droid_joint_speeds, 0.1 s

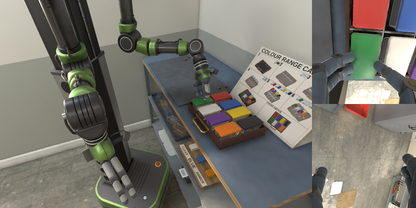R joints 47 -23 126 -2 -109 -13, 294 -427 174, 46 -31 -83, 69 -47 56, 126, tips 0 -75 146, 12 74 147, -12 74 147. L joints 0 -11 103 38 -66 119, 441 152 97, 5 -6 -100, 60 -80 8, 33, tips 0 25 145, 12 -24 147, -12 -24 147. Torso joints 816. Base. Camera 513 -628 643, -31 73 -60, 94 33 -9

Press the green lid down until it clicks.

[0.00, 0.00, 0.00, 0.00, 0.00, 0.00, 0.00, 0.000, 0.000, 0.000, 0.000, 0.000, 0.000, 0.000, 0.000, 0.000, -0.16, 0.07, -0.06, -0.28, -0.02, 0.21, 0.76, 0.000, 0.022, 0.000, 0.000, -0.023, 0.000, 0.000, -0.022, 0.000, 0.000, 0.000, 0.000, 0.00]
